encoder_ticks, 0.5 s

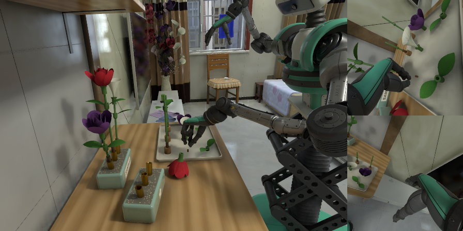R joints 82 73 -30 126 84 -105 45, 402 -279 415, 0 0 -100, 100 0 0, 96, tips 15 -12 123, 21 106 124, 4 106 125, -13 107 122, -28 104 102. L joints 33 58 -49 120 21 -50 21, 508 182 56, 34 19 -92, -78 60 -17, 1, tips 15 -39 125, 24 -50 126, 6 -59 125, -10 -40 66, -21 -39 60. Torso joints 239. Base. Camera 403 986 472, 19 -92 -34, -98 -18 -4
2983,2878,1711,3478,3008,852,2554,96,15,-12,123,21,106,124,4,106,125,-13,107,122,-28,104,102,2420,2704,1493,3410,2284,1484,2284,1,15,-39,125,24,-50,126,6,-59,125,-10,-40,66,-21,-39,60,239,0,0,2048

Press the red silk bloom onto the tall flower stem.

2983,2879,1711,3478,3008,852,2554,96,15,-12,123,21,106,124,4,106,125,-13,107,122,-28,104,102,2435,2723,1509,3435,2322,1464,2281,22,15,-26,125,24,-67,126,6,-68,125,-10,-40,66,-21,-39,60,239,0,0,2048
